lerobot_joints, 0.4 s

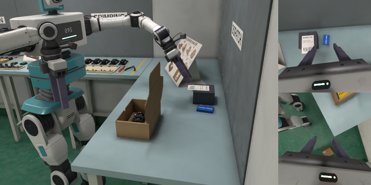R joints 94 74 -81 129 -82 99 -8, 339 -300 212, 0 0 -100, 90 -44 0, 70. L joints 95 37 -103 82 -112 62 -112, 672 237 164, 53 5 -85, 24 -97 9, 77. Torso joints 387. Base. Camera 971 -876 564, -43 82 -38, 89 45 -5
{"right_j1.pos": 93.6, "right_j2.pos": 73.7, "right_j3.pos": -81.2, "right_j4.pos": 128.6, "right_j5.pos": -81.6, "right_j6.pos": 98.9, "right_j7.pos": -8.5, "right_grip.pos": 55, "left_j1.pos": 95.2, "left_j2.pos": 37.3, "left_j3.pos": -103.1, "left_j4.pos": 82.0, "left_j5.pos": -111.8, "left_j6.pos": 61.6, "left_j7.pos": -111.6, "left_grip.pos": 60, "t1.pos": 386.6, "forward.pos": 0.0, "left.pos": 0.0, "turn_left.pos": 0.0}

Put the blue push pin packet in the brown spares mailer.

{"right_j1.pos": 93.6, "right_j2.pos": 73.7, "right_j3.pos": -81.2, "right_j4.pos": 128.5, "right_j5.pos": -81.6, "right_j6.pos": 98.9, "right_j7.pos": -8.5, "right_grip.pos": 55, "left_j1.pos": 85.2, "left_j2.pos": 25.3, "left_j3.pos": -103.6, "left_j4.pos": 55.1, "left_j5.pos": -111.0, "left_j6.pos": 43.7, "left_j7.pos": -135.5, "left_grip.pos": 60, "t1.pos": 386.8, "forward.pos": 0.1, "left.pos": 0.1, "turn_left.pos": 0.0}
